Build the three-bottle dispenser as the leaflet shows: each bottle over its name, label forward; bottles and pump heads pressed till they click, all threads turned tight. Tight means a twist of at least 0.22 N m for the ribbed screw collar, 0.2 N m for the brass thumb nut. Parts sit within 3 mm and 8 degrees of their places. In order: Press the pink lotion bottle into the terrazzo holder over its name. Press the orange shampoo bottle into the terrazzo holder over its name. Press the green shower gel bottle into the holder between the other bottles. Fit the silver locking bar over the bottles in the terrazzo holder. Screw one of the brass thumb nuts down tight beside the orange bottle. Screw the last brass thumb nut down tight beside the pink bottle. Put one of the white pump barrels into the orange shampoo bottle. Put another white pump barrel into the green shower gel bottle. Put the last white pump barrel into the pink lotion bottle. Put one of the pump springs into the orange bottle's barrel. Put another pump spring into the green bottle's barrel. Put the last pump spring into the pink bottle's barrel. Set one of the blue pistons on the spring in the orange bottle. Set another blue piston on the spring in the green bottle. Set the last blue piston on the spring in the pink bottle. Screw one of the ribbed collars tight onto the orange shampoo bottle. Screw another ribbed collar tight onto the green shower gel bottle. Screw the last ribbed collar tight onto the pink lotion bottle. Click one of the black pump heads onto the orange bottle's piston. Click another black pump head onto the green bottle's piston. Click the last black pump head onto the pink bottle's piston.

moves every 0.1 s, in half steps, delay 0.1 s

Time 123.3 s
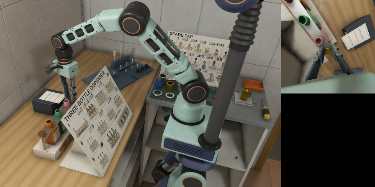C535 R430684498502600500417501555029e503575467

R519500520
R525500533
R522500532
R508500525
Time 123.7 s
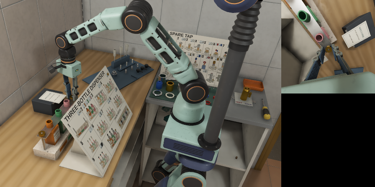C535 R433684501500600500417500555030e505574469

R491500515
R481500495
R478502479
R470500469
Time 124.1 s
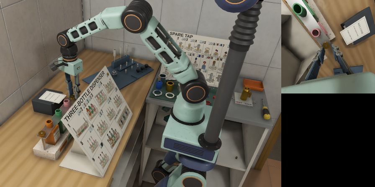C535 R434684505502600500417502555030e503575470

R469500468
R481500476
R495500489502500504504
R505500502
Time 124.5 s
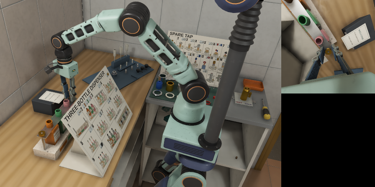C535 R430684499502600500417502555030e502576468

R511500511
R511498515
R507500512498502501479
R505500507
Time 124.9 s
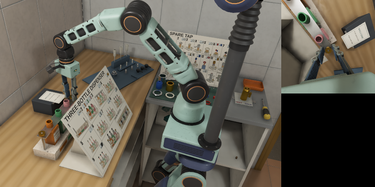C535 R432684501501600500417501555034e503575469

R502500504500500500500
hold
hold
hold
